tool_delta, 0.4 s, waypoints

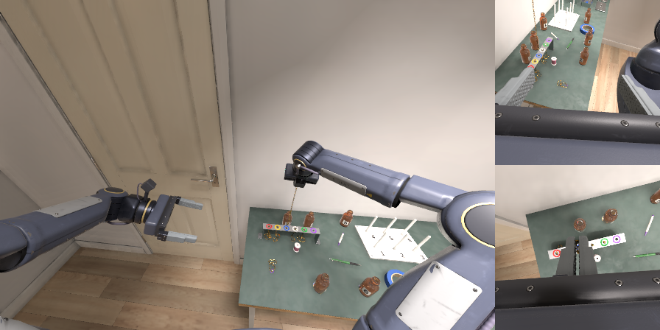R 201 444 505, 13 87 47, 97 0 -26, 4. L -155 421 309, 91 40 6, 10 -7 -99, 110. Base. Camera 1608, 0 57 82, 100 0 0

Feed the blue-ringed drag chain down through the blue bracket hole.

R496502508500500500496 L500500500 B500500500
